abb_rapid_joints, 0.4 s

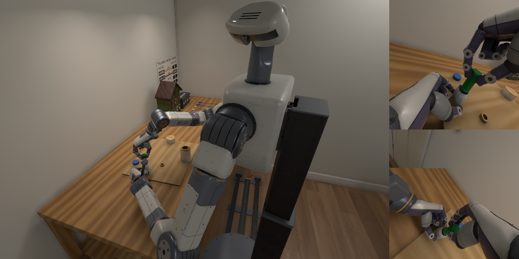R joints 48 9 -62 95 29 -78 33, 532 87 127, -2 -2 -100, 82 56 -3, 11, tips 14 35 124, 23 57 125, 6 64 125, -10 43 55, -22 41 50. L joints 6 31 -30 96 55 -22 43, 535 91 36, 15 -85 -50, -98 -17 1, 16, tips 15 -25 125, 15 -69 126, 7 -43 74, -10 -40 66, -22 -39 59. Torso joints 815. Base. Camera -70 616 711, 43 -75 -50, -87 -49 -1
T_ROB_R: MoveAbsJ [48.4,9.2,-62.1,94.9,28.8,-78.3,32.6], vmax, fine, tool0;
T_ROB_R: g_MoveTo 11.4;
T_ROB_R: Set_thumb [13.9,34.5,123.6];
T_ROB_R: Set_index [23.5,57.5,124.7];
T_ROB_R: Set_middle [5.6,64.3,125.0];
T_ROB_R: Set_ring [-9.7,42.8,55.5];
T_ROB_R: Set_little [-21.9,41.5,50.4];
T_ROB_L: MoveAbsJ [6.1,31.0,-30.2,96.2,55.0,-21.9,43.4], vmax, fine, tool0;
T_ROB_L: g_MoveTo 16.4;
T_ROB_L: Set_thumb [15.4,-24.7,124.7];
T_ROB_L: Set_index [15.1,-68.8,125.8];
T_ROB_L: Set_middle [6.5,-43.4,74.4];
T_ROB_L: Set_ring [-10.0,-39.8,65.8];
T_ROB_L: Set_little [-21.5,-39.0,59.2];
Set_torso [814.7];
Set_base [0.0,0.0,0.0];

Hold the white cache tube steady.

T_ROB_R: MoveAbsJ [46.9,9.2,-63.1,93.6,27.1,-76.0,32.5], vmax, fine, tool0;
T_ROB_R: g_MoveTo 0.4;
T_ROB_R: Set_thumb [14.0,53.6,116.6];
T_ROB_R: Set_index [22.4,53.4,123.3];
T_ROB_R: Set_middle [5.5,48.3,118.0];
T_ROB_R: Set_ring [-10.1,42.5,55.8];
T_ROB_R: Set_little [-21.5,41.5,50.4];
T_ROB_L: g_MoveTo 0.0;
T_ROB_L: Set_thumb [17.3,-49.5,116.4];
T_ROB_L: Set_index [18.3,-44.5,117.4];
T_ROB_L: Set_middle [6.5,-43.4,71.5];
T_ROB_L: Set_ring [-10.0,-39.8,62.8];
T_ROB_L: Set_little [-20.5,-40.0,57.2];
Set_base [0.0,0.1,0.0];
